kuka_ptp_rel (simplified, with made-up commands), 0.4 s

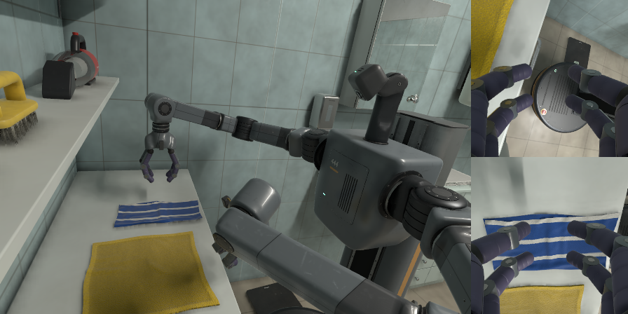R joints 77 64 -61 84 -98 106 17, 627 -387 985, 0 0 -100, -100 0 0, 45, tips 22 -32 176, 22 32 176, -22 32 176, -22 -32 176. L joints 83 62 -83 117 -67 72 -108, 441 28 957, -15 -52 -84, -91 -26 33, 45, tips 22 32 176, 22 -32 176, -22 -32 176, -22 32 176. Torso joints 552. Camera 689 588 1445, -32 -88 -35, -95 30 11

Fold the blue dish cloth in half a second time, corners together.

R: PTP_REL {A1 -1.10, A2 0.94, A3 -0.31, A4 0.76, A5 -0.35, A6 -1.28, A7 -0.21}
R: GRIP(45.6)
L: PTP_REL {A1 4.96, A2 -21.19, A3 -1.91, A4 -15.17, A5 -6.66, A6 6.47, A7 2.07}
SET_torso({t1 1.6})
